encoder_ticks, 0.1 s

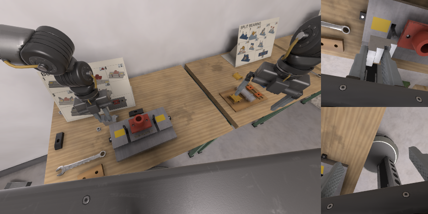R joints 156 56 -138 142 -72 28 -154, 329 -375 314, 1 0 -100, -64 -77 -1, 110. L joints 111 33 -110 129 -68 17 22, 380 198 207, -16 -4 -99, 28 -96 0, 24. Torso joints 837. Base. Camera 115 -11 641, 56 -6 -83, -12 -99 0
3818,2691,481,3668,1230,2364,296,110,3312,2418,791,3519,1269,2247,2296,24,837,0,0,2048

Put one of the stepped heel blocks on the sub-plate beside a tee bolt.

3807,2684,480,3655,1233,2360,289,110,3311,2418,789,3507,1268,2252,2284,0,837,-14,0,2034
